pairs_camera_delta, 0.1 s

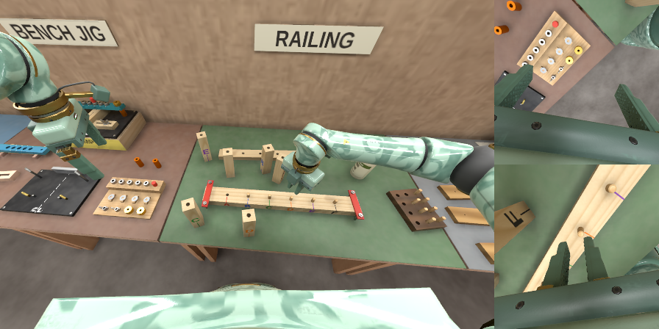R 156 77 567, 0 62 78, 65 60 -47, 21. L -360 -20 413, 0 63 77, 42 70 -57, 110. Base. Head -1 52. Camera 1416, 0 -62 -78

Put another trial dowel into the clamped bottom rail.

R: position x=+55 y=+2 z=+0 rotation rx=-0.2 ry=+0.2 rz=-0.1 | L: position x=+0 y=+0 z=+0 rotation rx=+0.0 ry=-0.1 rz=+0.0
